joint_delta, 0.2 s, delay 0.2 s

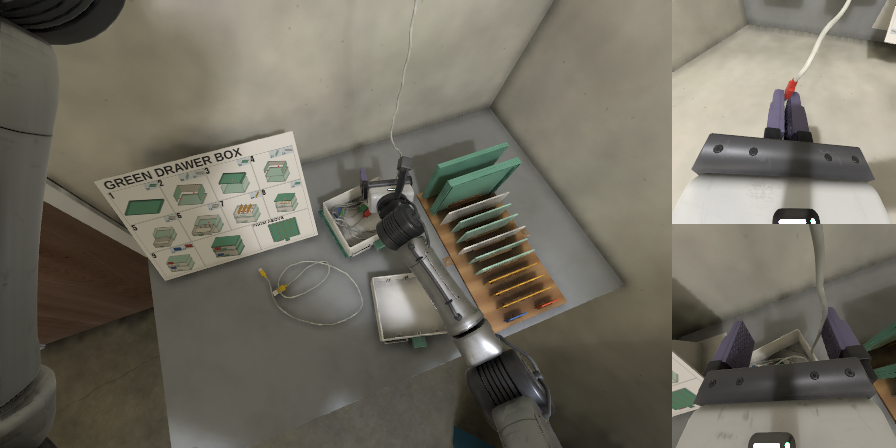R joints 33 8 -52 79 -15 -33 -132, 642 33 176, 87 38 -32, 40 -92 0, 85. L joints 123 6 -108 40 121 -83 -119, 691 66 679, 34 -20 -92, -41 85 -34, 5. Torso joints 576. Base. Head 17 66. Camera 217 18 802, 39 12 -91, 30 -95 0

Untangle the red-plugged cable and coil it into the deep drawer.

R569491488498569456475465 L500501500501500501501495 B500500500
